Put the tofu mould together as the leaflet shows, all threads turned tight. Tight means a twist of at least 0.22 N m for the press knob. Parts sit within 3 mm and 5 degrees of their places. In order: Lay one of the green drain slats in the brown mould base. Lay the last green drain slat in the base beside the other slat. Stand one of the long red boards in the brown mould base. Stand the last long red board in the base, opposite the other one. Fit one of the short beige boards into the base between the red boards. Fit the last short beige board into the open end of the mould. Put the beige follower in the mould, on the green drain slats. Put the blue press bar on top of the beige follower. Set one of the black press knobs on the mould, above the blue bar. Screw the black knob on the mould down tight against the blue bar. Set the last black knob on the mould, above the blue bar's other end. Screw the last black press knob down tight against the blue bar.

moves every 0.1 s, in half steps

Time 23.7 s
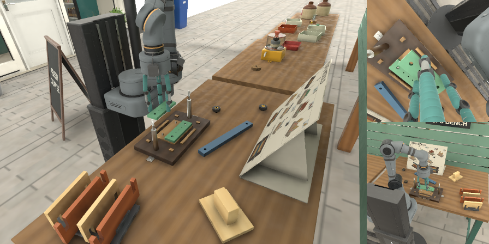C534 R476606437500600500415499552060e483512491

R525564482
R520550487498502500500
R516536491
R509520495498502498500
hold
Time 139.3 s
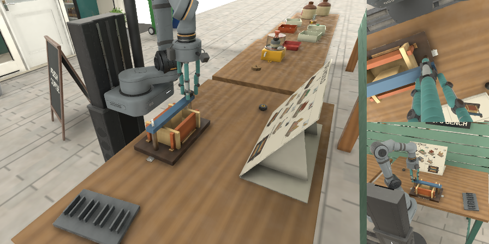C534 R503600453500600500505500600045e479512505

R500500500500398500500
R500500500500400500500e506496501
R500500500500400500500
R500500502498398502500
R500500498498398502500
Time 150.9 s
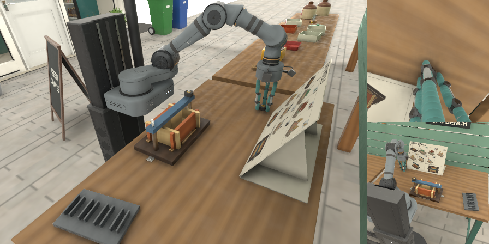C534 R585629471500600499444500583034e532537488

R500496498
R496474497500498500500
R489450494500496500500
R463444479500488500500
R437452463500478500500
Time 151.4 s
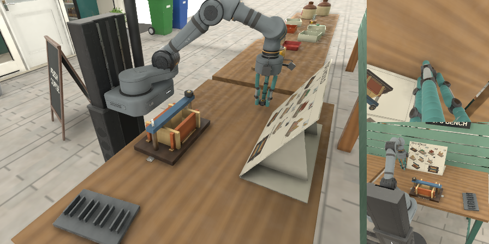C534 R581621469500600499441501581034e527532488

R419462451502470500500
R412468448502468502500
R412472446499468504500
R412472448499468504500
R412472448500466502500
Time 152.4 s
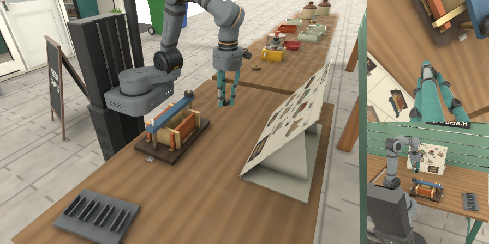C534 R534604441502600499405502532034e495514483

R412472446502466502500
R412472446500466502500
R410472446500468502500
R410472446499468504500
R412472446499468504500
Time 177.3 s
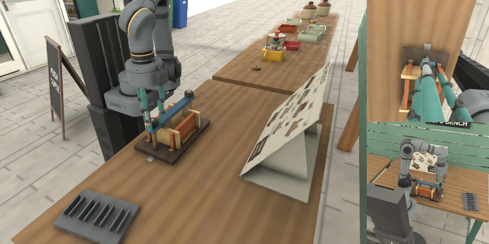C534 R472599405501600500409501458045e480512461

R500500500500394500500
R500500500498392502500
R500500500498392502500
R500500502500394502500
R500500500500394500500
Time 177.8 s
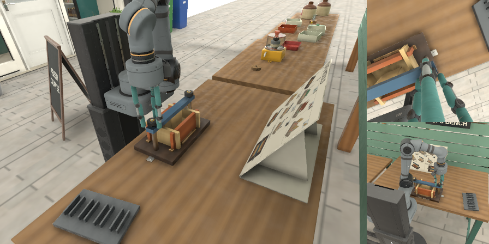C534 R472599405501600499488500401045e479512462

R500500500500394500500
R500500500500396502500
R500500500500430502500
R500500500500472500500
hold
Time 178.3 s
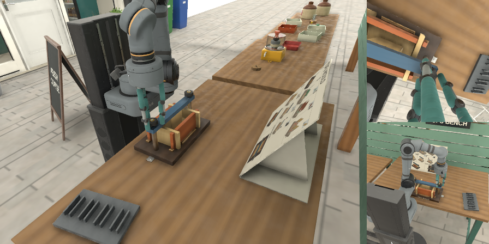C534 R472599405501600500557499418045e478511462

hold
R500500500500502500477
hold
hold
hold
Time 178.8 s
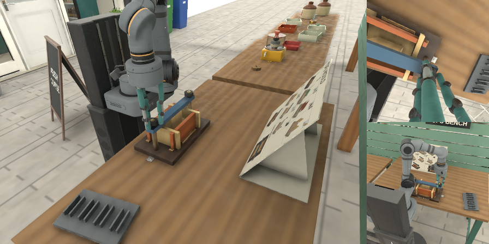C534 R472599405501600500557499418036e478511461

hold
hold
hold
hold
R500500500500502500500
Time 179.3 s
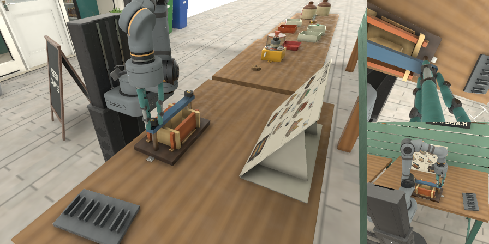C534 R472599405501600500557499417034e478511461

R500500500500536500500
R500500500500580500500
R500500500500602498500
R500500500500606498500
R500500500502606498500
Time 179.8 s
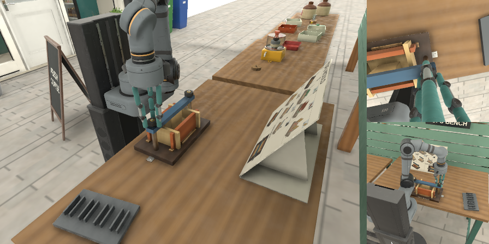C534 R472599405500600500491500400034e479512462

R500500500500606498500
R500500500500606498500
R500500500501606496500
R500500500501608496500
R500500500501608496500
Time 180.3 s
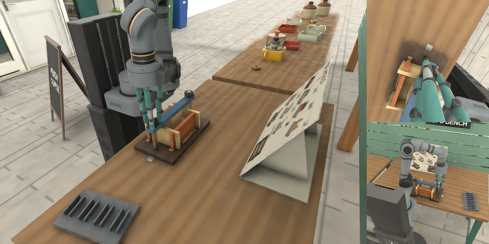C534 R472599405500600500411500455034e480512461

R500500500501606496500
R500500500501606496500
R500500500499606496500
R500500500498606498500
R500500500498608498500
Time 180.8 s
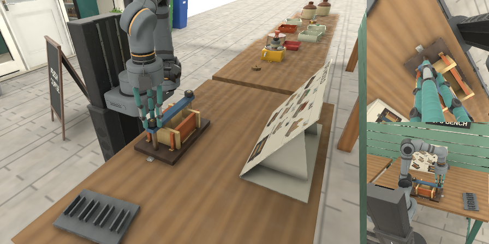C534 R472599405500600500414500551034e480512461

R500500500498608498500
R500500500498606498500
R500500500498606498500
R500500500498606498500
R500500500498606498500
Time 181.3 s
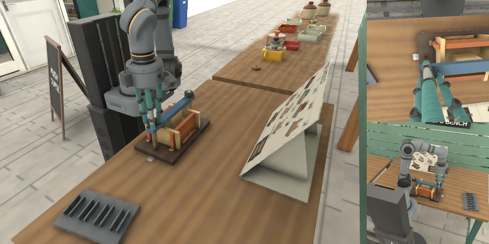C534 R472599405500600501498499600034e480512461

R500500500498606498500
R500502500498606498500
R500502500498608498500
R500502500498608498500
R500502500498606498500
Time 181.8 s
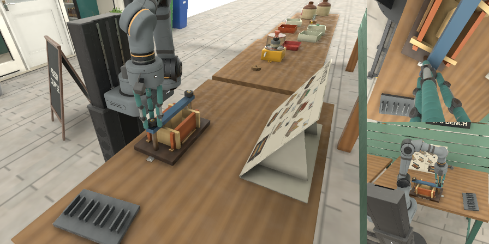C534 R472599405500600501584499554034e480513461

R500500500498606498500
R500500500498606498500
R500500500498604498500
R500500500498570498500
R500500500498528500500
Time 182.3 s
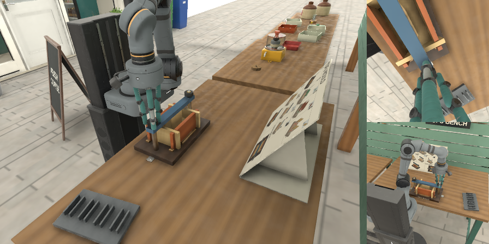C534 R472599405501600501595500468034e480513461

hold
hold
R500500500498500500511
hold
hold
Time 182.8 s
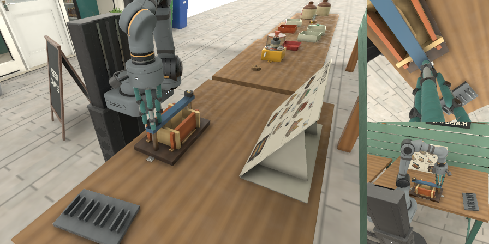C534 R472599405501600500594500466039e480513461

hold
R500500500500496500500
R500500500500464500500
R500500500500422500500
R500500500498400500500
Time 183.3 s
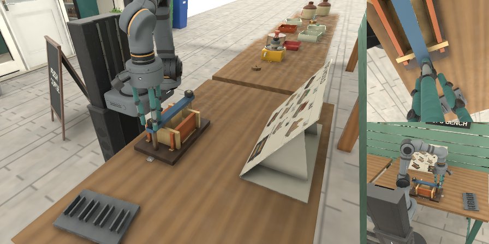C534 R472599405501600500600499494045e480513461

R500500500498396500500
R500500500500394502500
R500500500500394502500
R500500500500396500500
R500500500500396500500
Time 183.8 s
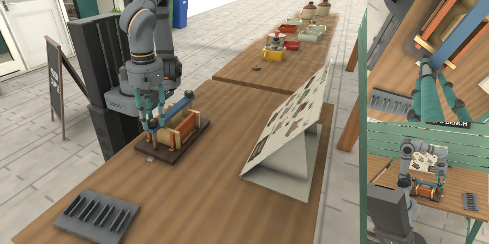C534 R472599405501600500559499581045e480512461

R500500500498396500500e502506500
R500500500498396500500
R500500502500396502500
R498500498500394502500
R498500498500394500500
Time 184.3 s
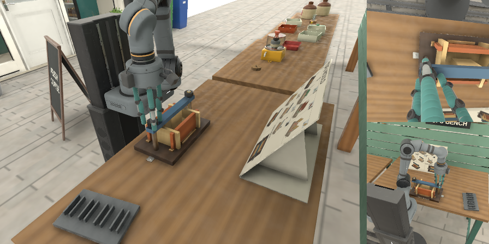C534 R472599405501600500465500593045e480513461

R500500500500396500500
R500500500500396500500
R500500500498396500500
R500500500498396500500
R500500502500394502500
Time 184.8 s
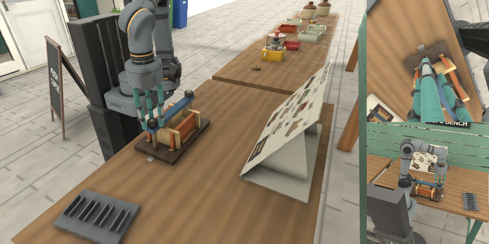C534 R472599405501600499402501521045e480512462

R500500500500394502500
R500500498500396500500
R500500500500396500500
R500500500500396500500
R500500500500396502500
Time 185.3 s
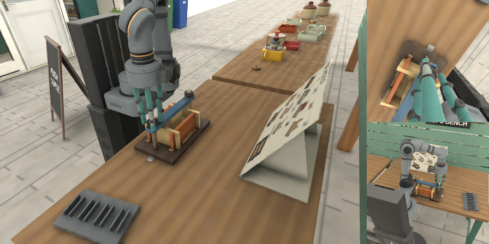C534 R472599405501600500429501430045e479512461

R500500500500396502500
R500500500500394500500
R500500500500394500500
R500500500500396500500e504500501
R500500500500398500500
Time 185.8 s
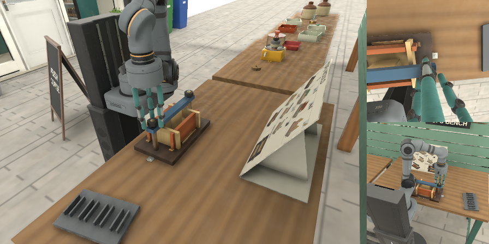C534 R472599404501600500521500402045e479512461

R502500502498432502500
R500500500498474502500
R500500500500494500500
hold
hold
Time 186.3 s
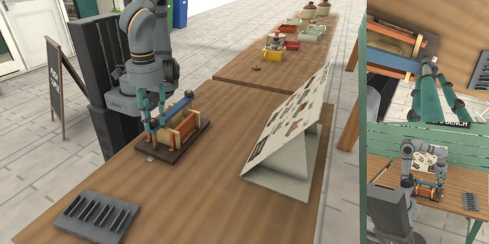C534 R472599405501600500550499413045e479512461

R500500500500502500477
hold
hold
hold
hold
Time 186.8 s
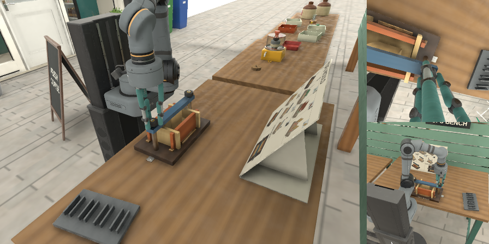C534 R472599405501600500549499413034e479512461

R500500500
hold
hold
R500500500500502500500
R500500500500534500500
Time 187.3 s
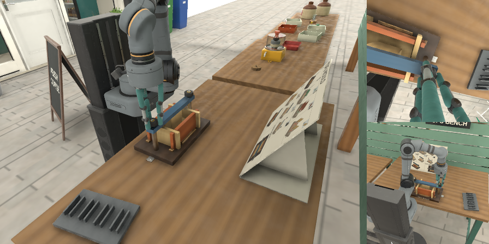C534 R472599405501600500549499413033e479512461

R500500500500576500500
R500500500502598498500
R500500500502602498500
R500500500502602498500
R500500500502602498500
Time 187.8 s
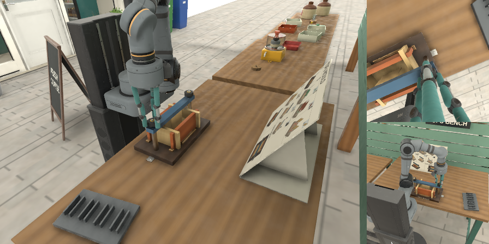C534 R472599405500600500466500406033e479512462

R500500500500602498500
R500500500501602496500
R500500500501602496500
R500500500501602496500
R500500500501602496500
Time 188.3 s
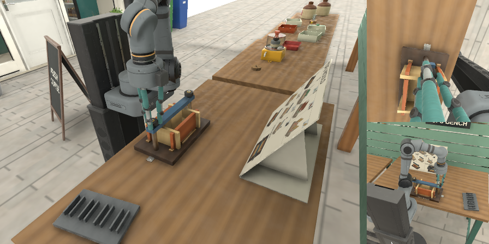C534 R472599405500600500403500474033e480512461

R500500500501602496500
R500500500499604496500
R500500500499602496500
R500500500498602498500
R500500500498602498500
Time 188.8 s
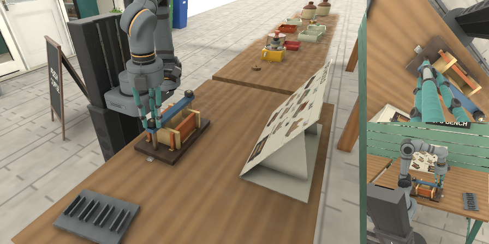C534 R472599405500600500424500565033e480512461

R500500500498602498500
R500500500498602498500
R500500500498602498500
R500500500498600498500
R500500500498578498500
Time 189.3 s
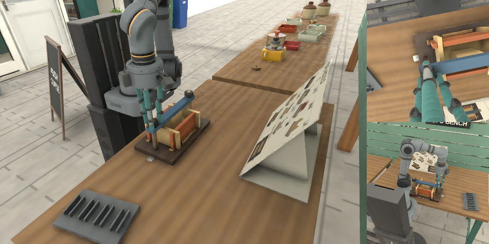C534 R472599405500600501510499599033e480513461

R500500500498550498500
R500500500498536498500
R500500500498532498500
R500500500498530498500
R500500500498530498500
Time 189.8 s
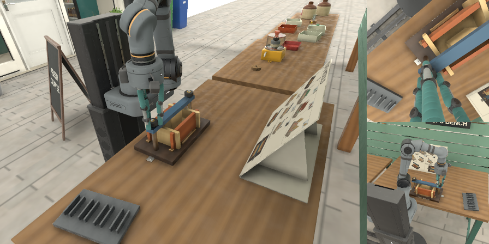C534 R472599405500600501546499589033e480513461

R500500500498532498500
R500500500498532498500
R500500500498530498500
R500500500498530498500
R500500500498532498500
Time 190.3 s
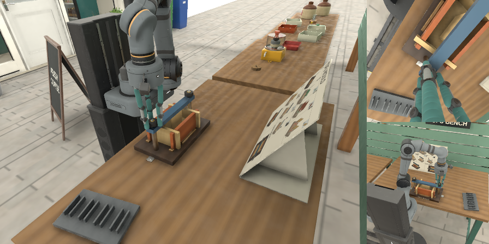C534 R472599405500600501570499571033e480513461

R500500500498532498500
R500500500498526498500
R500500500500490500500
hold
hold
